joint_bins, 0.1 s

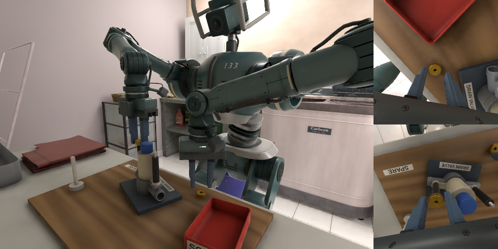R joints 120 19 -116 104 -65 69 67, 413 -44 951, 1 1 -100, -12 99 0, 32. L joints 101 40 -112 125 -91 73 -49, 344 127 858, -1 -1 -100, 73 -68 0, 32. Torso joints 337. Base. Camera 714 437 1125, -70 -68 -23, -70 72 0

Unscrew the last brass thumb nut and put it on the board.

132 125 123 128 132 124 167 75 128 128 128 128 128 128 128 75 128 128 128 128
